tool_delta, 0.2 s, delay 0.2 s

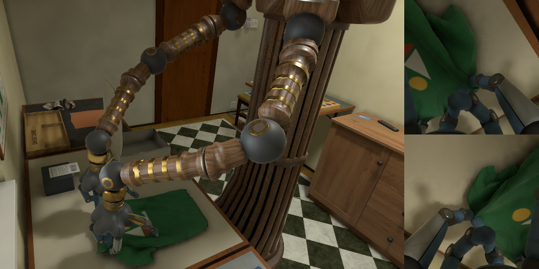R -325 758 777, -7 100 -4, 51 0 -86, 0, tips 0 -8 177, 146 0 157, 0 12 179, 26 0 113. L -222 756 601, -8 100 -4, 50 0 -86, 2, tips 0 7 177, 146 0 157, 0 -14 180, 26 0 113. Base. Camera 1568, 4 47 88, 100 -9 0

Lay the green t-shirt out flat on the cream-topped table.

R483501517500498500499t500506496i499500501m500492495r500500499 L485500516499498500498t500494497i500500500m500511494r500500499 B500500500
